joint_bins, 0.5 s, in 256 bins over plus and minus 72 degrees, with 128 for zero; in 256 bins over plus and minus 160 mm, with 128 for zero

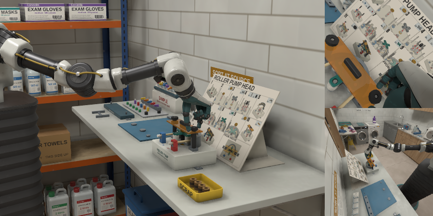R joints 51 55 44 58 -79 -44, 480 -671 144, 0 0 -100, 99 14 0, 22, tips 15 21 125, 15 73 126, 6 43 74, -10 40 66, -21 39 60. Torso joints 433. Base. Camera -451 -1739 554, 58 78 -24, 80 -60 0

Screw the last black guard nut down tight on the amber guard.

116 131 141 130 133 145 52 128 130 128 129 126 128 128 128 128 128 128 128 128 128 128 128 128 128 128
